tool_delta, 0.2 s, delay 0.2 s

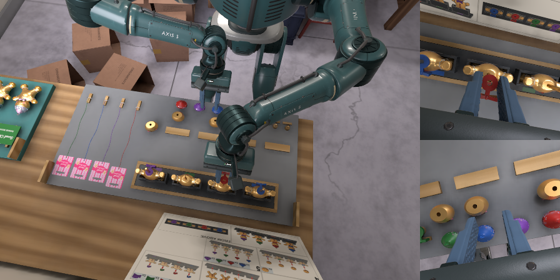R 2 642 364, -6 94 -34, -99 0 17, 34. L 42 594 114, -5 95 -32, -98 1 17, 21. Base. Camera 746, 0 94 35, 100 -1 0

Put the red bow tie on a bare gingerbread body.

R500500500 L501501511499501500479
